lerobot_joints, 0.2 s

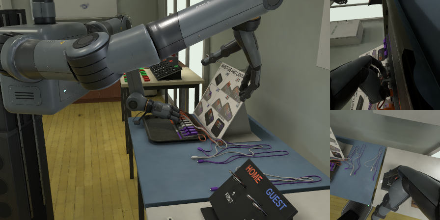R joints 79 49 -44 57 -88 107 -152, 589 -137 385, -62 24 -75, 78 15 -61, 96, tips 17 -13 122, 29 106 123, 6 107 125, -18 107 121. L joints 42 100 -122 96 -83 -66 126, 376 533 32, 68 54 -50, -71 66 -25, 2, tips 18 -32 107, 25 -56 110, 6 -44 67, -13 -41 61. Torso joints 657. Base. Camera 597 -975 558, -18 94 -30, 98 18 -1
{"right_j1.pos": 79.5, "right_j2.pos": 49.0, "right_j3.pos": -43.8, "right_j4.pos": 57.1, "right_j5.pos": -88.2, "right_j6.pos": 107.0, "right_j7.pos": -151.8, "right_grip.pos": 100, "right_thumb_x.pos": 16.8, "right_thumb_y.pos": -12.7, "right_thumb_z.pos": 121.9, "right_index_x.pos": 29.1, "right_index_y.pos": 106.0, "right_index_z.pos": 123.5, "right_middle_x.pos": 5.6, "right_middle_y.pos": 106.9, "right_middle_z.pos": 124.6, "right_ring_x.pos": -18.0, "right_ring_y.pos": 106.8, "right_ring_z.pos": 121.1, "left_j1.pos": 42.1, "left_j2.pos": 99.8, "left_j3.pos": -121.7, "left_j4.pos": 95.7, "left_j5.pos": -83.5, "left_j6.pos": -65.9, "left_j7.pos": 126.3, "left_grip.pos": 2, "left_thumb_x.pos": 17.5, "left_thumb_y.pos": -32.3, "left_thumb_z.pos": 107.4, "left_index_x.pos": 24.8, "left_index_y.pos": -56.5, "left_index_z.pos": 109.7, "left_middle_x.pos": 5.6, "left_middle_y.pos": -44.2, "left_middle_z.pos": 67.4, "left_ring_x.pos": -13.3, "left_ring_y.pos": -41.2, "left_ring_z.pos": 60.7, "t1.pos": 657.5, "forward.pos": 0.0, "left.pos": 0.0, "turn_left.pos": 0.0}

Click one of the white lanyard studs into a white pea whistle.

{"right_j1.pos": 79.5, "right_j2.pos": 49.1, "right_j3.pos": -43.8, "right_j4.pos": 57.1, "right_j5.pos": -88.2, "right_j6.pos": 107.0, "right_j7.pos": -151.8, "right_grip.pos": 100, "right_thumb_x.pos": 16.8, "right_thumb_y.pos": -12.6, "right_thumb_z.pos": 122.0, "right_index_x.pos": 29.1, "right_index_y.pos": 105.9, "right_index_z.pos": 123.5, "right_middle_x.pos": 5.6, "right_middle_y.pos": 106.9, "right_middle_z.pos": 124.6, "right_ring_x.pos": -18.0, "right_ring_y.pos": 106.8, "right_ring_z.pos": 121.1, "left_j1.pos": 42.1, "left_j2.pos": 100.4, "left_j3.pos": -121.7, "left_j4.pos": 96.4, "left_j5.pos": -83.6, "left_j6.pos": -65.8, "left_j7.pos": 125.9, "left_grip.pos": 6, "left_thumb_x.pos": 17.5, "left_thumb_y.pos": -28.2, "left_thumb_z.pos": 107.4, "left_index_x.pos": 25.3, "left_index_y.pos": -61.5, "left_index_z.pos": 109.7, "left_middle_x.pos": 5.6, "left_middle_y.pos": -44.2, "left_middle_z.pos": 68.9, "left_ring_x.pos": -13.4, "left_ring_y.pos": -40.6, "left_ring_z.pos": 61.8, "t1.pos": 657.5, "forward.pos": 0.0, "left.pos": 0.0, "turn_left.pos": 0.0}
